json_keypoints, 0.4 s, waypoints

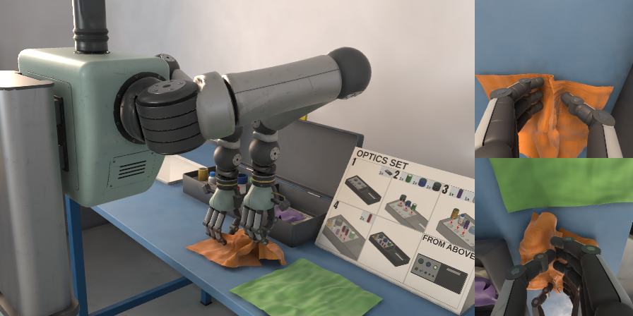R 438 -113 70, 0 0 -100, -100 5 0, 0, tips 0 -6 143, 23 4 144, 0 11 147, -23 4 144. L 447 31 17, -1 0 -100, 100 -6 -1, 27, tips 0 20 142, 23 -24 145, 0 -24 145, -23 -24 145. Base. Camera -415 -899 647, 66 69 -30, 72 -69 2
{"right": {"points": [438.4, -112.8, 190.1, 448.1, -113.1, 70.1, 428.1, -112.1, 70.1], "thumb": [0.0, -6.0, 142.6], "index": [23.0, 3.8, 144.0], "middle": [0.0, 10.7, 146.6], "ring": [-23.0, 4.1, 144.0]}, "left": {"points": [448.5, 31.4, 136.5, 470.7, 30.1, 16.3, 424.1, 32.9, 16.7], "thumb": [0.0, 20.2, 142.3], "index": [23.0, -24.1, 145.2], "middle": [0.0, -24.2, 145.2], "ring": [-23.0, -24.1, 145.3]}, "base": [0.0, 0.0, 0.000]}

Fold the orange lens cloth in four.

{"right": {"points": [441.6, -112.2, 187.8, 451.3, -112.5, 67.8, 431.2, -111.5, 67.9], "thumb": [0.0, -0.5, 140.1], "index": [23.0, 4.3, 143.8], "middle": [0.0, 3.3, 144.0], "ring": [-23.0, 4.0, 144.0]}, "left": {"points": [452.0, 31.2, 134.5, 476.7, 30.0, 14.4, 426.5, 32.9, 14.6], "thumb": [0.0, 23.0, 144.0], "index": [23.0, -23.7, 146.5], "middle": [0.0, -23.9, 146.5], "ring": [-23.0, -23.6, 146.5]}, "base": [0.1, 0.2, 0.000]}
